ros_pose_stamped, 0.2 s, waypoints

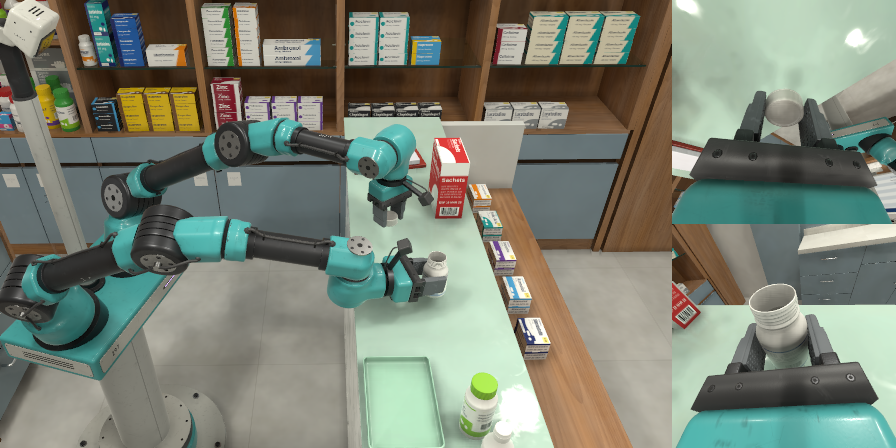R 928 -33 81, 84 53 -13, 53 -85 0, 50. L 791 148 83, 0 -1 -100, -59 -80 1, 43. Camera 992 -976 903, -23 77 -60, 96 28 0
right_pose: {position: {x: 0.9283, y: -0.0334, z: 0.0806}, orientation: {x: -0.723, y: -0.209, z: -0.633, w: 0.181}}
right_gripper: {position: 0.0499}
left_pose: {position: {x: 0.7915, y: 0.1478, z: 0.0827}, orientation: {x: 0.950, y: -0.313, z: 0.001, w: 0.003}}
left_gripper: {position: 0.0427}

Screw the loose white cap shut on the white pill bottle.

right_pose: {position: {x: 0.8957, y: 0.0162, z: 0.0825}, orientation: {x: -0.709, y: -0.253, z: -0.621, w: 0.220}}
right_gripper: {position: 0.0400}
left_pose: {position: {x: 0.7808, y: 0.1713, z: 0.1095}, orientation: {x: 0.955, y: -0.296, z: 0.000, w: 0.003}}
left_gripper: {position: 0.0327}
